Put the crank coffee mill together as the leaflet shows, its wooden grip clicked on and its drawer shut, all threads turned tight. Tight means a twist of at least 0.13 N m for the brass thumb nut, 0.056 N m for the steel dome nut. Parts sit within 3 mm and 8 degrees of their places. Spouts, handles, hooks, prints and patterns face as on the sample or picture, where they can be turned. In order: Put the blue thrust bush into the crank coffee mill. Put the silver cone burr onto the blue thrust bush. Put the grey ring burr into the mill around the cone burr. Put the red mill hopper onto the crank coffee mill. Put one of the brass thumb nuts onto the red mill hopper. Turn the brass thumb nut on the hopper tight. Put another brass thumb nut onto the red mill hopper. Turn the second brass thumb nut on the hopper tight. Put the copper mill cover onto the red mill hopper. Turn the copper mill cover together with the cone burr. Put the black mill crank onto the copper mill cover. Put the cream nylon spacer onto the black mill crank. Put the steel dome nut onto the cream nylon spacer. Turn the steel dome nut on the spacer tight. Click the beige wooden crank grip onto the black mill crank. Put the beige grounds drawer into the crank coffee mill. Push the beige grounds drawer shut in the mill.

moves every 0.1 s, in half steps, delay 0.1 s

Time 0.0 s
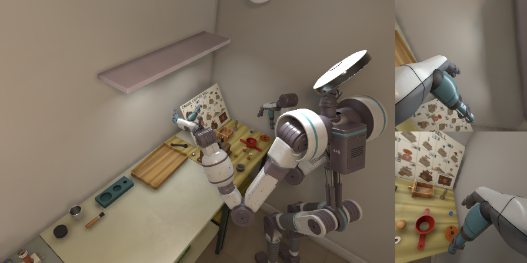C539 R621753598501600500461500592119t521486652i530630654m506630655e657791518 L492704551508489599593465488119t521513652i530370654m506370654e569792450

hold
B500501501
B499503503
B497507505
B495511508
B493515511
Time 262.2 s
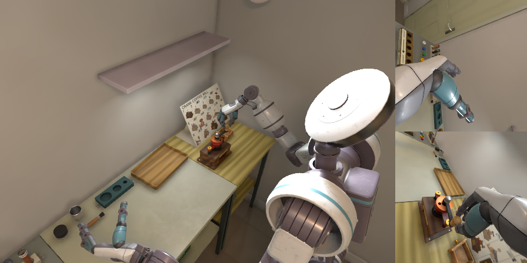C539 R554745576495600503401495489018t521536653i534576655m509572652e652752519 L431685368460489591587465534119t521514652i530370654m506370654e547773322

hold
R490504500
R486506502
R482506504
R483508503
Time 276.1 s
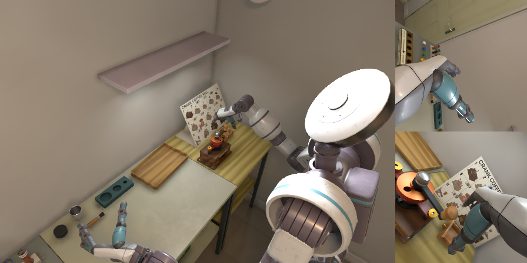C539 R554761596513595528409500542086t522486651i522630653m509555593e654757513 L430685368460489591587464534119t521514652i530370654m506370654e547773322

R516578553515530493500e487522474
R511568537509522494500
R507550522508516496500
R504530512505510496500
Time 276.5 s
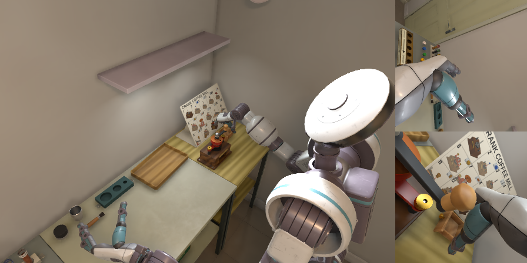C539 R557775605522592532418500557086t522486651i522630653m509555593e651760509 L430685368460489591587464534119t521514652i530370654m506370654e547773322

R502516504
hold
R500502500
hold
hold
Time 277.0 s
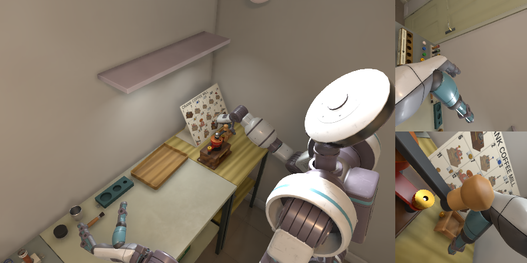C539 R557777605524592532419500559086t522486651i522630653m509555593e651761508 L430685368460489591587464534119t521514652i530370654m506370654e547773322

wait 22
R499506502t500509502i500497501
R497514500t500511502i499494502
R497526500i499491502
R497532500t500506500i500492501
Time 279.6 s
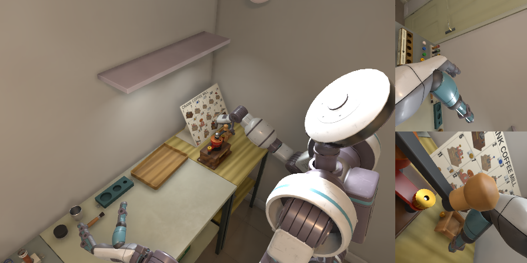C539 R557779605524592532419501559076t522494653i522626654m509555593e651761507 L430685368460489591587464534119t521514652i530370654m506370654e547773322

R497536500i500495500
R497534500i500497500
R500528500t500505501i500497501m500500499
R500518500t499500500i500499500
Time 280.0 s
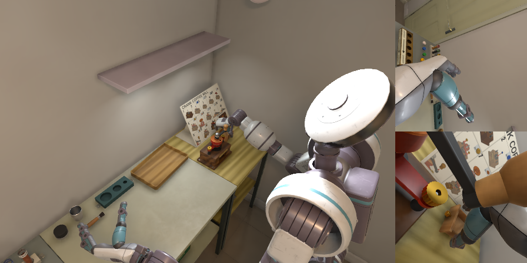C539 R556786606524592532419501559068t522499653i521618655m509555593e651763506 L430685368460489591587464534119t521514652i530370654m506370654e547773322

R500510500
hold
Rt500499500
hold
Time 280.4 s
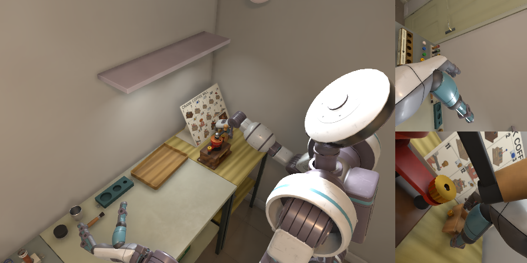C539 R556788606524592532419500558067t521499653i522617655m509555593e651763505 L430685368460489591587464534119t521514652i530370654m506370654e547773322

Rt500502500i500499500
Rt500505500i500496500
Ri500496500
Rt500505500i500496500
Rt500504500i500496500
Rt500504500i500496500
Rt500504500i500496500
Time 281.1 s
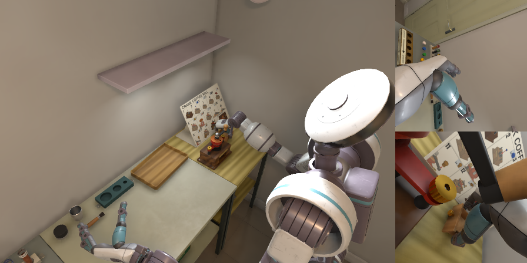C539 R556788606524592532419500558056t521507653i522610655m509555593e651763505 L430685368460489591587464534119t521514652i530370654m506370654e547773322

Rt500504500i500496500
Rt500504500i500496500
Rt500504500i500495500
Ri500497500
Rt501513500i501487500m500500497
Rt501523499i502477499m500499496
Rt501526498i502474498
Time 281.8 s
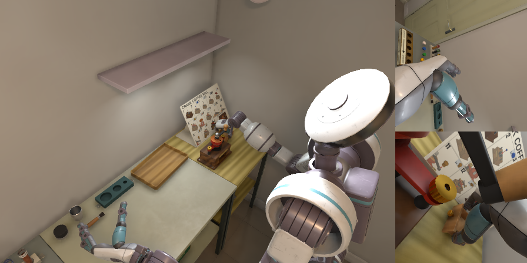C539 R556788606524592532419500558050t521511653i522606655m509555591e651763505 L430685368460489591587464534119t521514652i530370654m506370654e547773322

Rt501528497i502473497m500500496
Rm500500496
Rm500500496
Rm500500496
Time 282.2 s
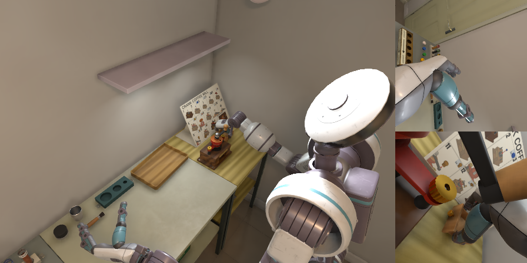C539 R556788606524592532419500558048t521511653i521605655m509554586e651763505 L430685368460489591587464534119t521514652i530370654m506370654e547773322

hold
R501498498m500500496
R501490498
R503482500502498501500m500501497
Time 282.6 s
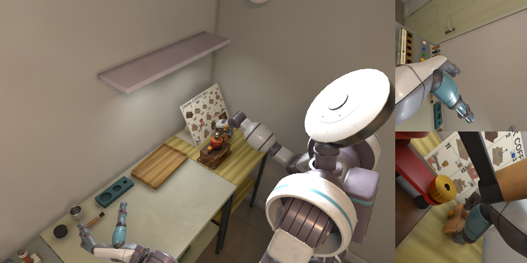C539 R556787605524592532419500558048t521511653i521605655m509554582e651763505 L430685368460489591587464534119t521514652i530370654m506370654e547773322

R508476496502490501500
R520476489500480500500
R539470479498470499500
R554464469500464500500
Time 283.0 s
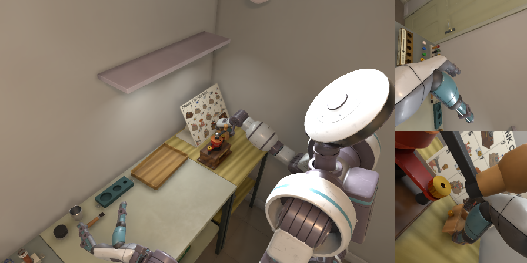C539 R559783604520592535414500551049t521511653i521605655m509555580e659761507 L430685368460489591587464534119t521514652i530370654m506370654e547773322

R565460460500462500500
R569458451497462500500
R568454445497460500500e606466499
R564456440497460500500e601464496
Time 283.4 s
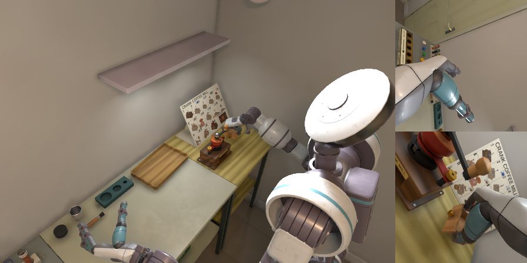C539 R571775595511591539403500526049t521511653i521605655m509555580e682755507 L430685368460489591587464534119t521514652i530370654m506370654e547773322

R557458437498460499500e594462495
R551460435498460499500e587460495
R541464431498460499500e575462494
R534468428497460500500e563464493
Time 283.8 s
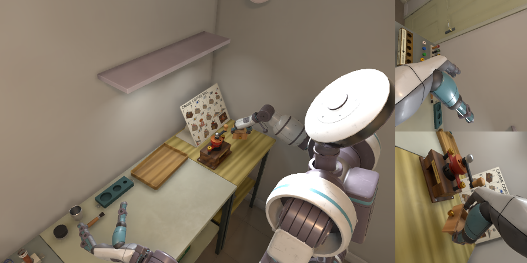C539 R581767584501591541400501501049t521511653i521605655m509555580e696749506 L430685368460489591587464534119t521514652i530370654m506370654e547773322

R523472426497460500500e551468494
R513476426498460499500e538472498
R500484424498460499500
R491492423497460498500
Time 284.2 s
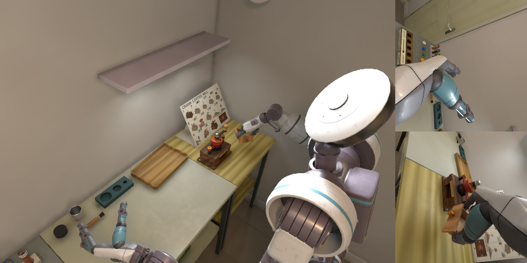C539 R585761567489591539405501469049t521511653i521605655m509555580e708742504 L430685368460489591587464534119t521514652i530370654m506370654e547773322

R481502420497460498500
R472508422498460499500
R464524423497460500500e486504510
R457538426497460500500e474512509
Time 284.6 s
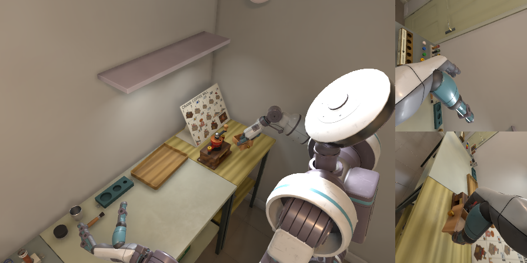C539 R580762551479592534417502444049t521511653i521605655m509555580e709740507 L430685368460489591587464534119t521514652i530370654m506370654e547773322

R455556432497462500500e468520507
R456568442500464500500e466522503
R467572457498472499500
R477560474499482502500
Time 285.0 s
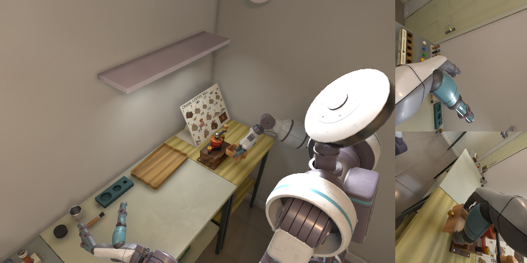C539 R571774537472592527434502425049t521511653i521605655m509555580e702744507 L430685368460489591587464534119t521514652i530370654m506370654e547773322

R490548486499490502500
R496530492
R498512499
hold
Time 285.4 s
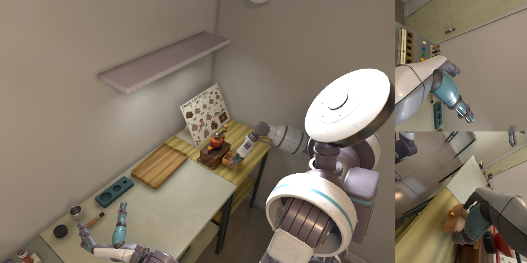C539 R569782535469592525439501420049t521511653i521605655m509555580e701746506 L430685368460489591587464534119t521514652i530370654m506370654e547773322

hold
Rt500527496i504473497m500501499
hold
hold
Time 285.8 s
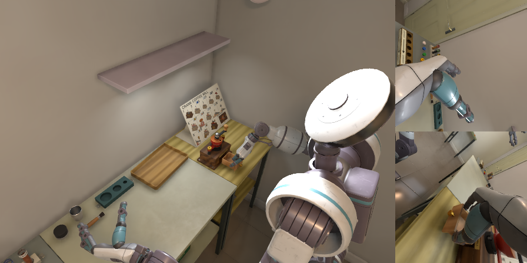C539 R568783535469592525439501421049t520511653i522605655m509556579e701746506 L430685368460489591587464534119t521514652i530370654m506370654e547773322

R499500504498496499500
R498502506500494497500
R496502509500490497500
R496502509500488497500
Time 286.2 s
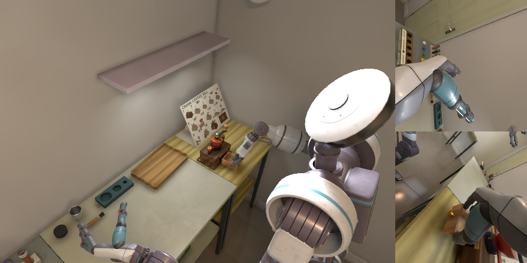C539 R568783536470592523443502418049t520511653i523605655m509556579e699745508 L430685368460489591587464534119t521514652i530370654m506370654e547773322

R496500512498490499500t503527497
R497502508498492499500
hold
R499500502
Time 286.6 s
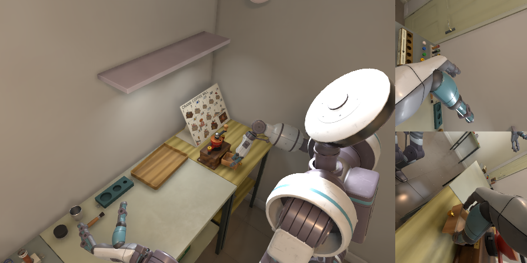C539 R568784537469593521448502415049t520511653i523605655m509556579e697745510 L430685368460489591587464534119t521514652i530370654m506370654e547773322

hold
R500498500
hold
R499502502
R496506502
R495506504
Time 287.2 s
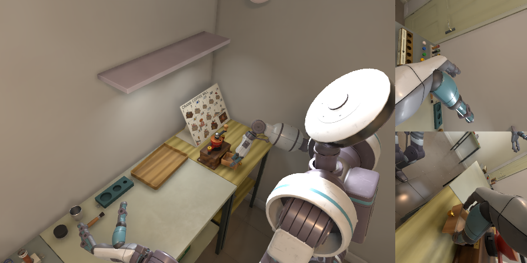C539 R567784537469593521448502415049t520511653i523605655m509556579e696745511 L430685368460489591587464534119t521514652i530370654m506370654e547773322

R494504505
R496502509502500501500
R499502509
R500500507t503527497i501474497
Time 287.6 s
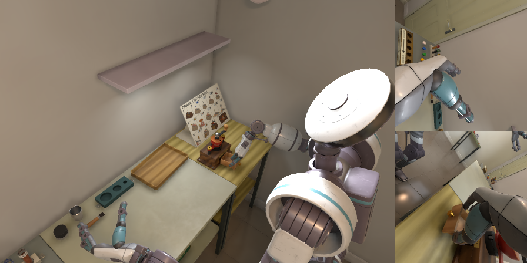C539 R566785539469593521448502415049t520511653i523605655m509556579e696745511 L430685368460489591587464534119t521514652i530370654m506370654e547773322

R498500506
R498500503500502500500
R496500502502504501500
R496500502502506501500
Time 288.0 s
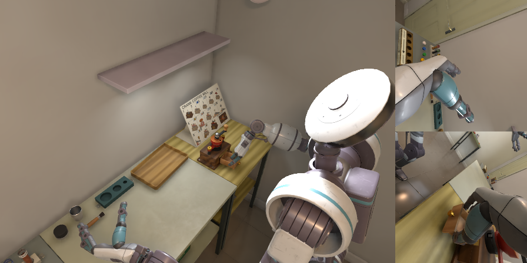C539 R566785540469593521447502415049t521511653i521605655m509556579e695745511 L430685368460489591587464534119t521514652i530370654m506370654e547773322

R496500502
R496500502500506500500
R496500502
R496500502500506500500
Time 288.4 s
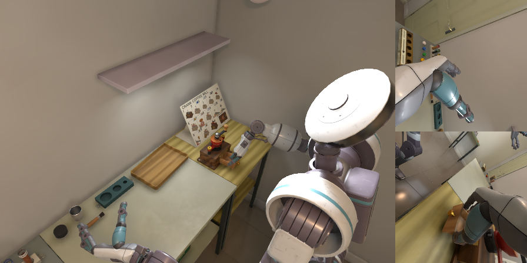C539 R565785540469592522445501417049t521512653i521605655m509556579e695746510 L430685368460489591587464534119t521514652i530370654m506370654e547773322

R494498501503506500500
R494500501503506500500
R493500503
R493500503500504500500
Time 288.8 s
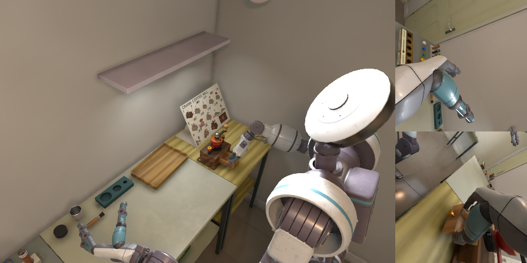C539 R564785540469592524442502418049t521511653i521605655m509556579e694747510 L430685368460489591587464534119t521514652i530370654m506370654e547773322

R492498501500506500500
R493500500
R496500499502504501500
R497500500
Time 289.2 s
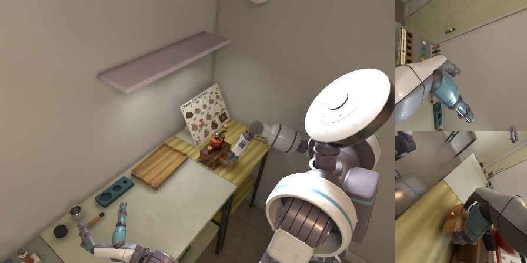C539 R562785540470592525440502420049t521511653i521605655m509556579e693747510 L430685368460489591587464534119t521514652i530370654m506370654e547773322

hold
hold
hold
R495500504
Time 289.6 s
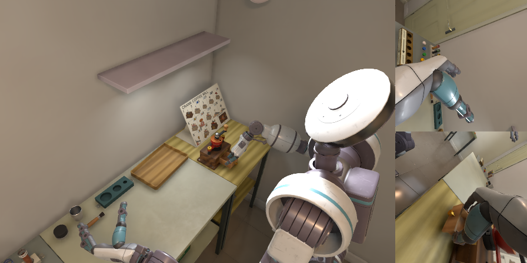C539 R562785540470592525439502421049t521511653i521605655m509556579e693748509 L430685368460489591587464534119t521514652i530370654m506370654e547773322

R490500507
R482500512
R478500517
R474498519e470510508
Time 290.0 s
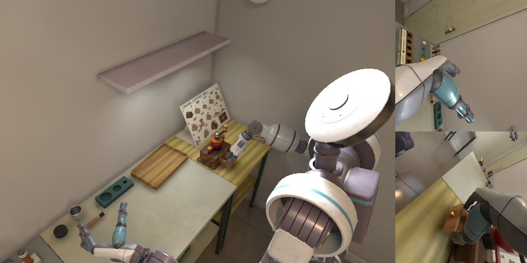C539 R559785542470592525439502421049t522511653i521605655m509556579e690748511 L430685368460489591587464534119t521514652i530370654m506370654e547773322

R477498518
R481500513
R485498511
R491500506
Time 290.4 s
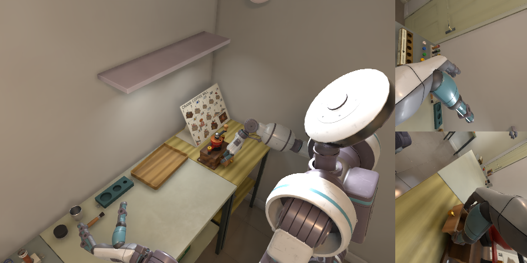C539 R555785545470592525439502421049t522511653i521605655m509556579e685749513 L430685368460489591587464534119t521514652i530370654m506370654e547773322

hold
hold
hold
Rt501514500i502486500
Rt499500500i500499500
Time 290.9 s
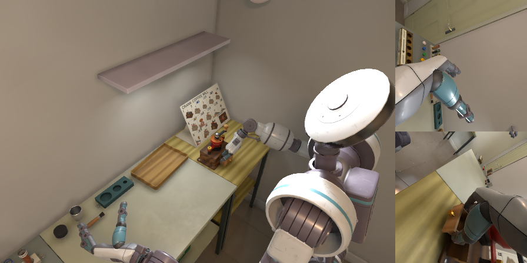C539 R554785546470592525439502421051t522510653i521606655m509556579e684750513 L430685368460489591587464534119t521514652i530370654m506370654e547773322

Rt500499500i500501500
hold
Rt501500500i500501500
Rt500499500i500501500
Rt500495500i500505500m500500501
Rt499491500i500509500m500499506
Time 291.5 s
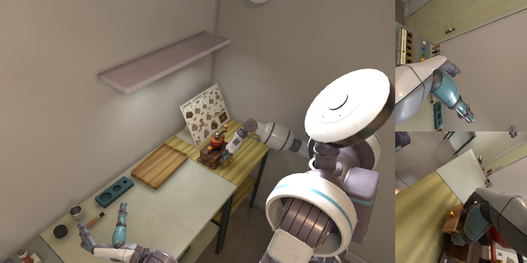C539 R554785546470592525439502421054t522508653i521608655m509556579e684750513 L430685368460489591587464534119t521514652i530370654m506370654e547773322

Rt499490500i500510500m500500507
Rt500490500i501510500m500500507
Rm500500507
Ri500502500m500499506
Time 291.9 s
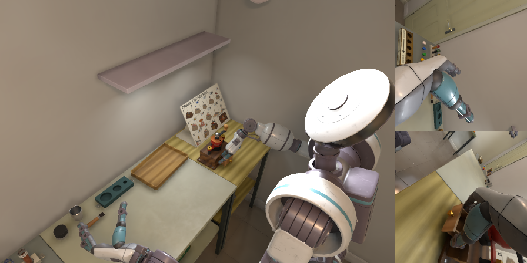C539 R554785546470592525439502421071t521497653i521621655m509556586e684750513 L430685368460489591587464534119t521514652i530370654m506370654e547773322

Rt500499500m500499505
Ri500499500m500499503
R504500498
R511502491
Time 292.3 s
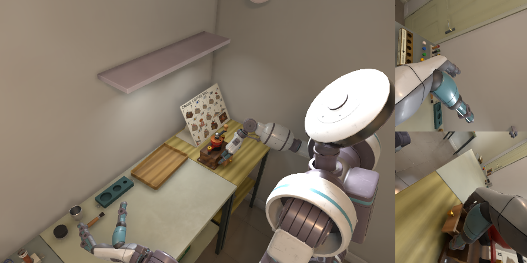C539 R554785546470592525439502421073t521495653i521621655m509554592e685749513 L430685368460489591587464534119t521514652i530370654m506370654e547773322

R526502481
R541502470
R548504473
R548504485
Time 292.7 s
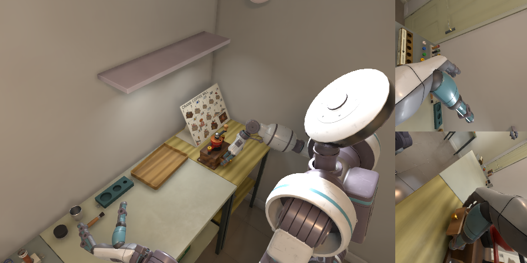C539 R560785541470592526439502421073t521495653i521621655m509554593e693748510 L430685368460489591587464534119t521514652i530370654m506370654e547773322

R540504509498500499500
R533504533e520488499
R519502543
R496502537
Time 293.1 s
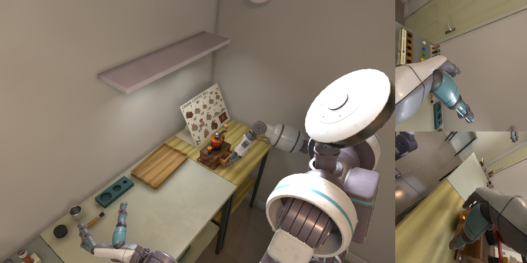C539 R568786544470592525439502421073t521495653i522621655m509554593e698745509 L430685368460489591587464534119t521514652i530370654m506370654e547773322

R479500527
R471500521
R474500519
R478500517
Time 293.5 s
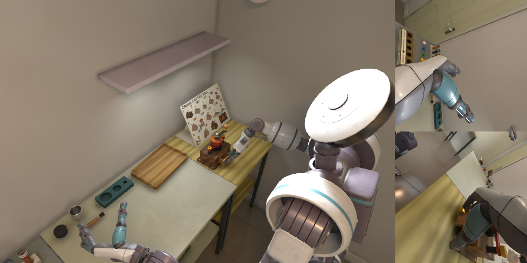C539 R565786549470592525439502421073t521495653i522621655m509554593e693746512 L430685368460489591587464534119t521514652i530370654m506370654e547773322

R486498512
R494498505
R497500500
hold
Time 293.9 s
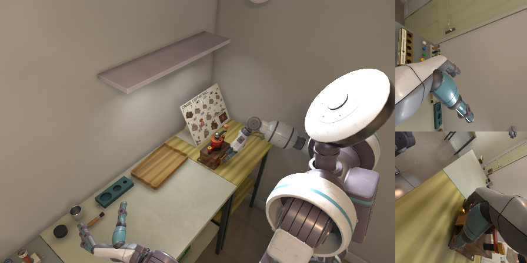C539 R562786552470592525439502421073t521495653i522621655m509554593e690746513 L430685368460489591587464534119t521514652i530370654m506370654e547773322

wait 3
R499500502
R495500504
R491500506
R491500506
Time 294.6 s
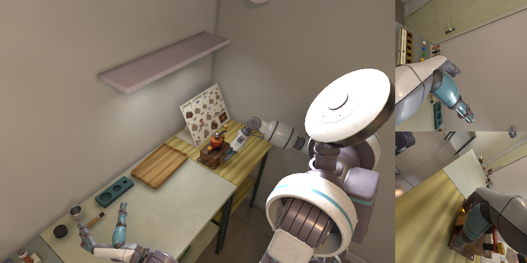C539 R561786552470592525439502421073t521495653i522621655m509554593e689746514 L430685368460489591587464534119t521514652i530370654m506370654e547773322

R493500507
R493500507
R493500507
R490500507
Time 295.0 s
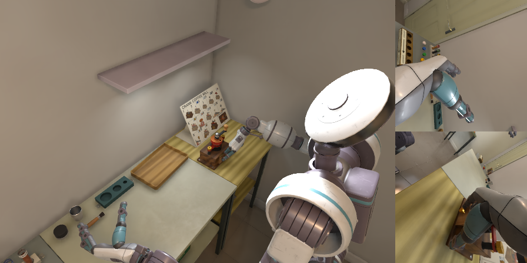C539 R560786553470592525440502420073t521495653i523621655m509554593e687747515 L430685368460489591587464534119t521514652i530370654m506370654e547773322

R501500498i498500500
R502502497i496500500
Ri496500500
hold
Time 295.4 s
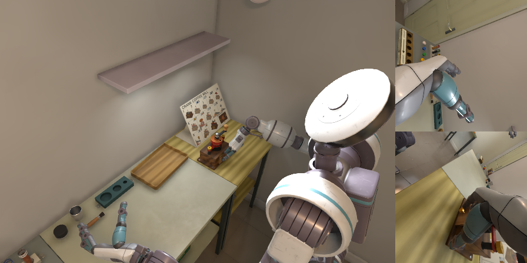C539 R560786553470592525440502420073t521495653i522621655m509554593e687746515 L430685368460489591587464534119t521514652i530370654m506370654e547773322

hold
Ri498500499
R500498500
R506496495
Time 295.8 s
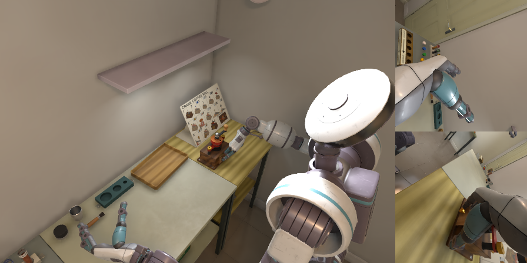C539 R560786553470592525440502420073t521495653i521621655m509554593e687746514 L430685368460489591587464534119t521514652i530370654m506370654e547773322

R516492487
R533488474500502500500
R541480463500506500500i501500500
R535468454497514500500
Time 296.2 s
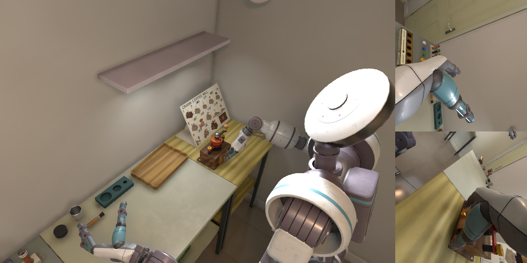C539 R564784549471592525439502421073t521495653i520621654m509554593e692745513 L430685368460489591587464534119t521514652i530370654m506370654e547773322

R523458450493522500500i502500500
R510452448490528500500e528508471
R500448448490534500500e516514470
R495446448490536500500e508518471
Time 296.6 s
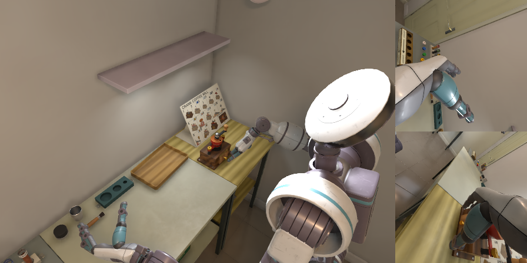C539 R568774538475593526424498435073t521495653i522621654m509554593e701745506 L430685368460489591587464534119t521514652i530370654m506370654e547773322

R495446452492532501500
R497458459493528500500
R498468469494522501500
R498478479496514499500
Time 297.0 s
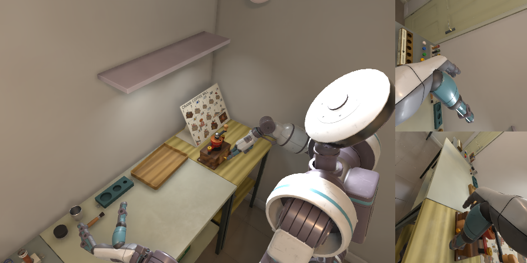C539 R568764529480595526412495452073t521495653i522621654m509554593e702748502 L430685368460489591587464534119t521514652i530370654m506370654e547773322

R499488487497508500500
hold
hold
hold
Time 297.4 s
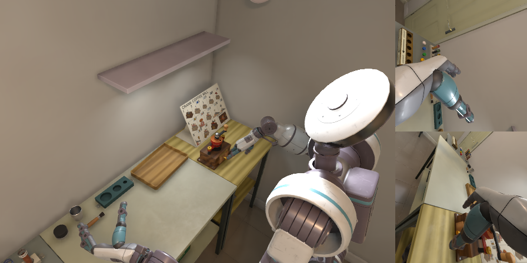C539 R568763527481595526411494456073t521495653i522621654m509554593e702749501 L430685368460489591587464534119t521514652i530370654m506370654e547773322

hold
hold
hold
hold
